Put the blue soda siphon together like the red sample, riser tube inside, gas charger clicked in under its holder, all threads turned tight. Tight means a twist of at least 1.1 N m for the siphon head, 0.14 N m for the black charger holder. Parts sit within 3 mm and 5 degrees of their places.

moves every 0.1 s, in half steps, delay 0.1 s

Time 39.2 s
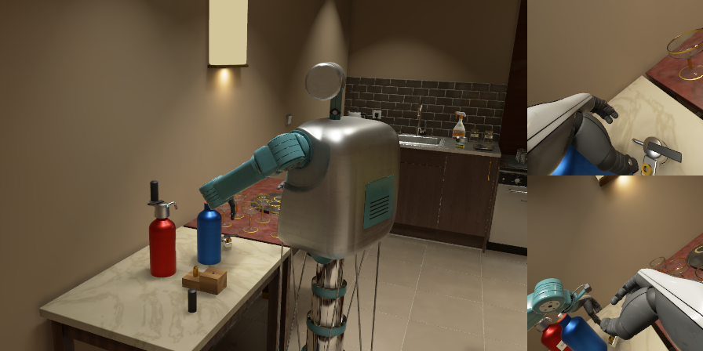C515 R526636715418521447446500584016t515525624i515569625m507544574e633595751 L465666709500600503595500470074t515498624i523409625m506408625e467616630

L510568512497502500500
L504540505
hold
L500500500
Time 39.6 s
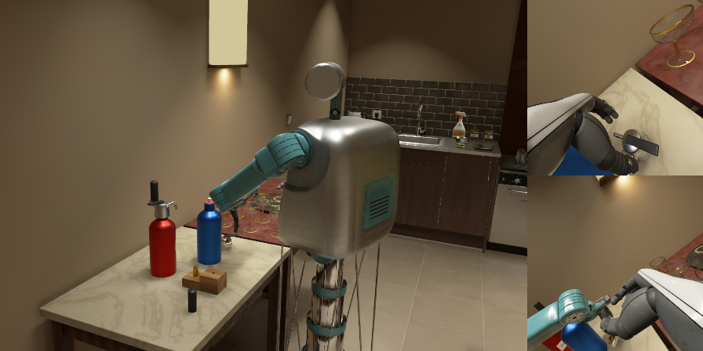C515 R526636715418521447446500584016t515525624i515569625m507544574e633595751 L467680712500600499595500469074t515498624i523409625m506408625e474620634

hold
hold
L500522500e503500503
L498546501
L498556501
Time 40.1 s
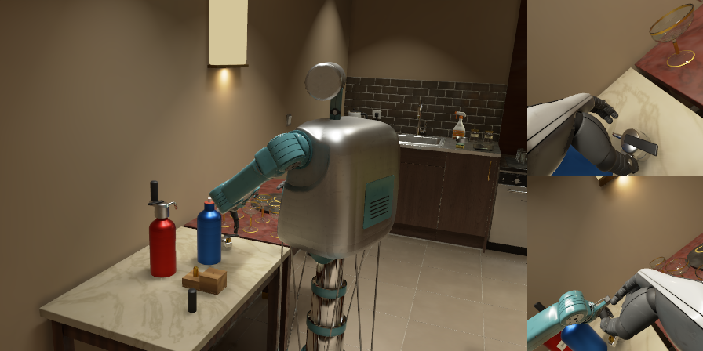C515 R526636715418521447446500584016t515525624i515569625m507544574e633595751 L468681712500600500595500469074t515498624i523409625m506408625e474620634

L500554500
L499548498
L500538500
L500522500
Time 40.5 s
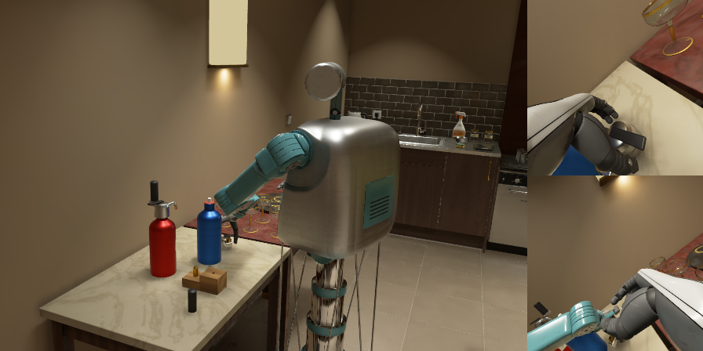C515 R526636715418521447446500584016t515525624i515569625m507544574e633595751 L467693713500600500595500469074t515498624i523409625m506408625e478623635

hold
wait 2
Lt500497500i500502500m500501500
Lt500490501i500505501m500504500
Lt500494500i500505500m500505500
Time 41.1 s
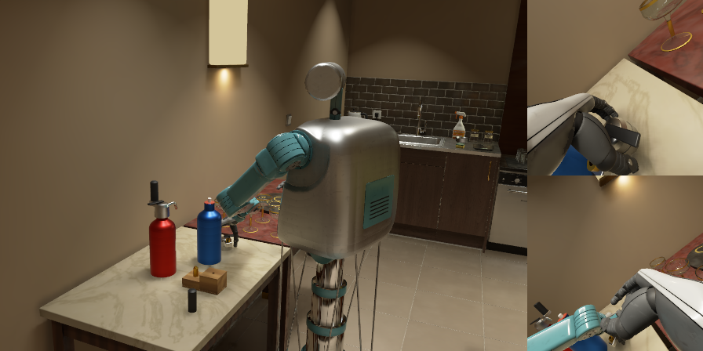C515 R526636715418521447446500584016t515525624i515569625m507544574e633595751 L467695713500600500595500469073t515497624i523409625m506409625e480624636

Lt500496500i500505500m500505500
Lt500498500m500505500
Lt500496500i500505500m500505500
Li500505500m500505500
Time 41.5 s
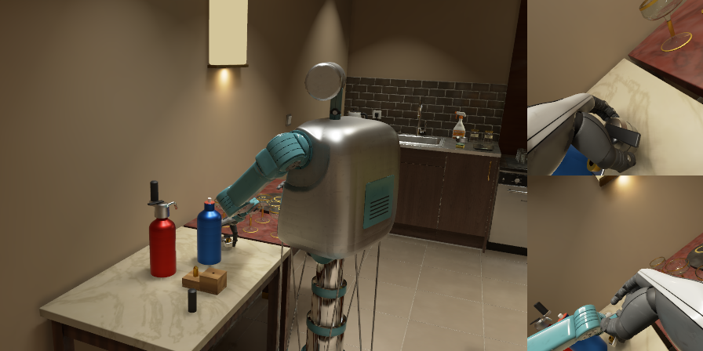C515 R526636715418521447446500584016t515525624i515569625m507544574e633595751 L467695713500600500595500469060t515490625i523415625m506415625e479624636

Lt500497500i500505500m500505500
Lt500496500i500505500m500505500
Li500505500m500505500
Lt500501500i500505500m500505500
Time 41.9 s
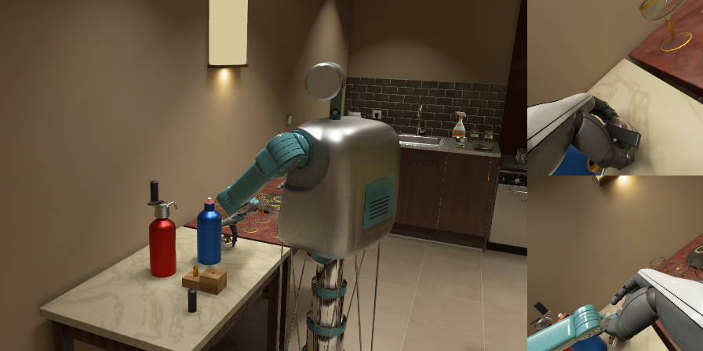C515 R526636715418521447446500584016t515525624i515569625m507544574e633595751 L467695713500600500595500469051t515487625i523421625m506421625e479624636

Lt500487498i500506499m500506498
Lt502470493i499512497m500512496
Lt503458487i498518496m500517494
Lt504461488m500518494
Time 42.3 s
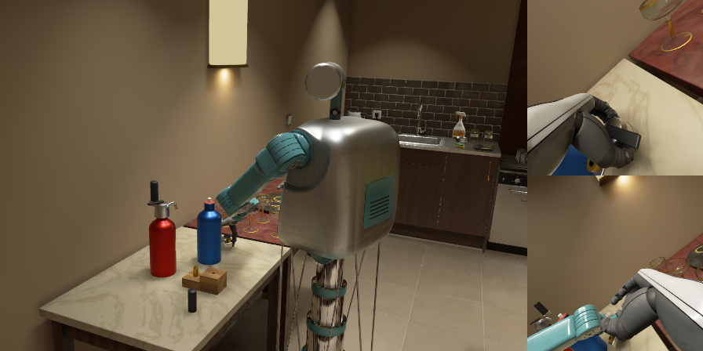C515 R526636715418521447446500584016t515525624i515569625m507544574e633595751 L467695713500600500595500469046t515484624i524424625m506423625e479624636

Lt504460487i498522495m500521493
hold
hold
L502502499
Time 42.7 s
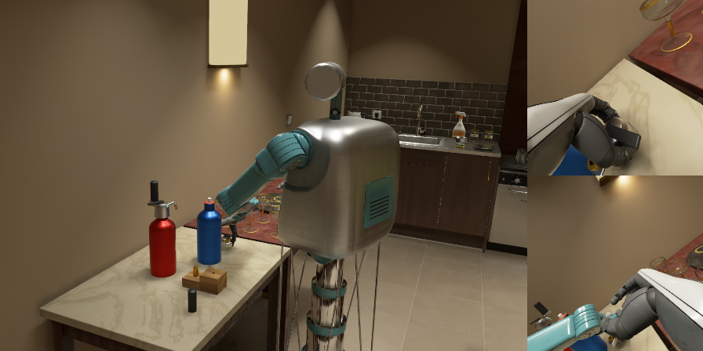C515 R526636715418521447446500584016t515525624i515569625m507544574e633595751 L467695713500600500595500469044t515483624i525424625m507424625e479624636

Rt500498501i500502501
Rt500491502i500511502m499500511
Rt500478502i502520502m498514535
Rt501470499i502529498m497537546
Rt501473497i502525497m498557536
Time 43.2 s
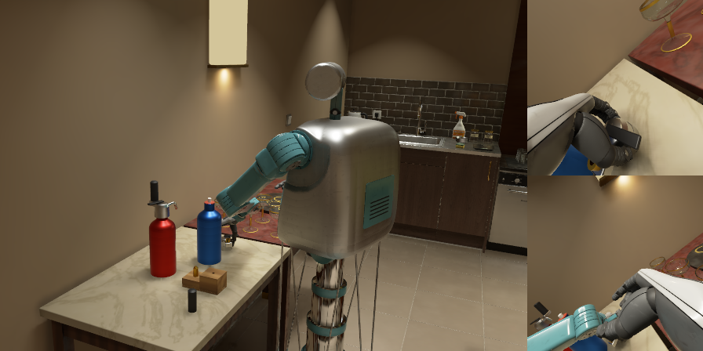C515 R526636715418521447446500584042t514510627i516585628m505549600e633595751 L467695713500600500595500469044t515483624i525424625m507424625e479624636

Ri504515497m500542516 L500502500
Rm501525501 Lt505460487m499520494
Ri503501500m500512499
hold
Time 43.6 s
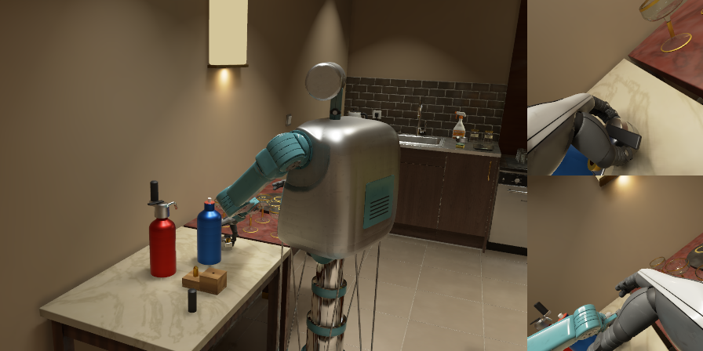C515 R526636715418521447446500584096t515489623i520605624m504601625e633595751 L467695713500600500595500469044t515483624i525425625m506424625e479624636

Rm500504500 L500488500
L499462498
L497434500
L494414499e464472493
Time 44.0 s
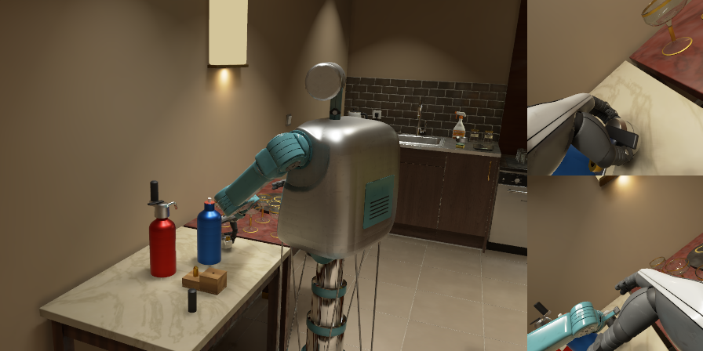C515 R526636715418521447446500584096t515488623i521605624m504606625e633595751 L467690712500600500595500469043t516483624i525425625m506425625e478623635

L493400498e461464496
L489390496e461462496
R487508493 L488386494e462460497
R465520482502504499500 L488384494498502501500e466458502
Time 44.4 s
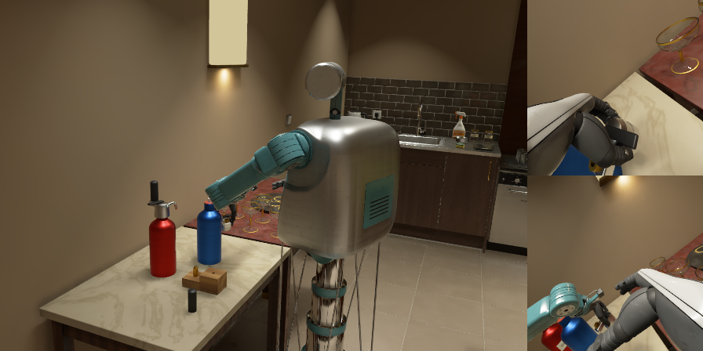C515 R525636715418521447446500584096t515488623i521605624m504606625e633595751 L466669712500600500595500469043t516483624i525425625m506425625e470617633

R442530472502506499500 L487384493e468456502
R428536465502506499500 L484386490e469454499
R420540462502506499500 L481390474e466456489
R415544458502508499500 L478398456500502500500e462460472
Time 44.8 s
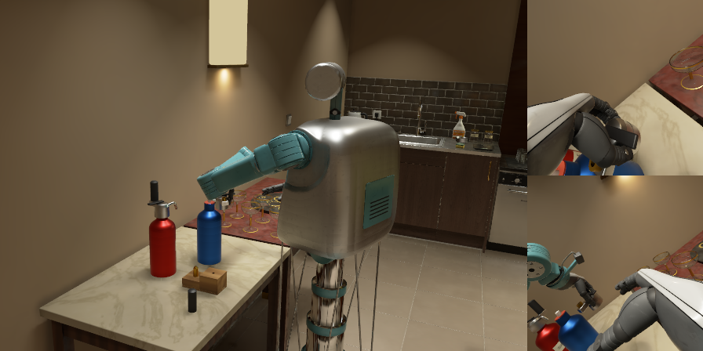C515 R513642709416521450449500586096t515488623i521605624m504606625e620605752 L463646710500600500595501468043t516483624i525425625m506425625e463608633

R411546456502508499500 L473416434500504500500
R408546456500508497500 L471436416500504500500
R411546456500508497500 L471450410499506498500e452460418
R415542458502508499500 L475454415499508498500e449434415
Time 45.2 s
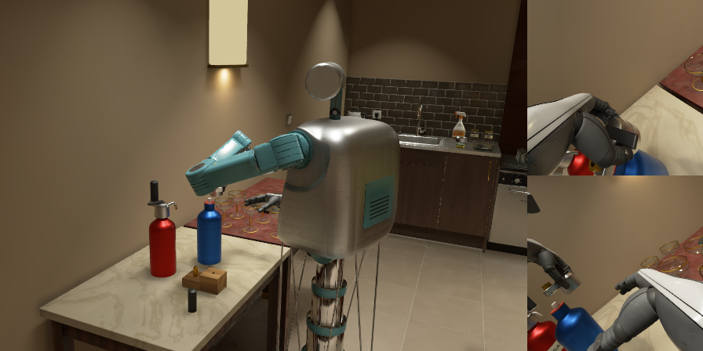C515 R494652700414522455453500588096t515488623i521605624m504606625e600619746 L458630695499600501594501465043t516483624i525425625m506425625e455602623

R423540462503508497500 L479468432499508498500e460432425
R432536467500508497500 L487496452e479458445
R442530472500506497500 L494510474499504498500
R452524479502504499500 L497508490
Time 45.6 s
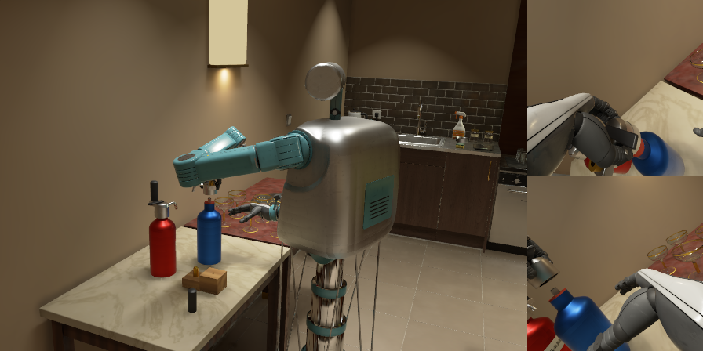C515 R478660693412523459458500591096t515488623i521605624m504606625e583627735 L454625682500600500592500461043t516483624i525425625m506425625e447591608

R467516485 L499502498
R487508493500502500500 Lt505460487i497521495m500518494
hold
hold
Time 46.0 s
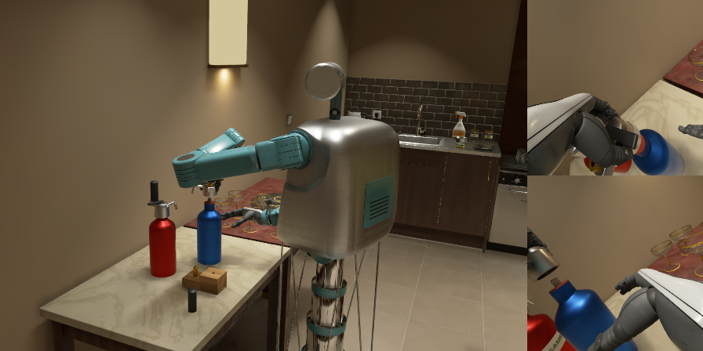C515 R473663690411524461460499592096t515488623i521605624m504606625e577630729 L454626682500600500592500460043t516483624i525425625m506425625e447591606

hold
R478508492 L500500500
R459518484
R447524479499500498500
